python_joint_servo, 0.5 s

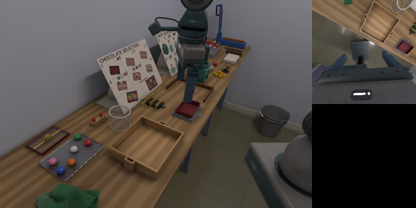R joints 13 2 -5 111 0 67 -19, 427 -122 377, 0 0 -100, 0 -100 0, 110. Torso joints 593. Base. Camera 540 347 636, -7 -82 -56, -100 5 6
arm.servo_j([0.233, 0.033, -0.092, 1.940, 0.003, 1.168, -0.326])
arm.gripper.move(0.110)
torso.move(0.593)
base.move(0.000, 0.000, 0.000)

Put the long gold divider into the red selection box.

arm.servo_j([0.234, 0.032, -0.093, 1.941, 0.004, 1.168, -0.329])
base.move(0.115, -0.017, -0.302)
